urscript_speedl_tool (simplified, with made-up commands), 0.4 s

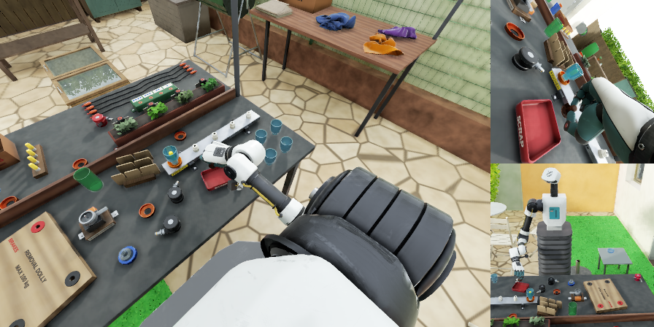R -125 636 459, -20 92 35, -93 -29 23, 2, tips 18 34 106, 18 57 108, 6 44 68, -10 42 60, -21 41 54. Base. Head -43 54. Camera 1530, 0 81 58, 100 0 0

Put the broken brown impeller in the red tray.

speedl(in_tool([0.018, -0.013, 0.042, -0.01, 0.01, -0.14]), a=5)
rq_move(255)
set_thumb([-0.003, -0.004, 0.002])
set_index([0.000, 0.000, 0.000])
set_middle([0.000, 0.000, 0.000])
set_ring([0.000, 0.000, 0.000])
set_little([0.001, 0.000, 0.004])
set_base([0.000, 0.000, 0.000])
set_head([0.00, 0.00])
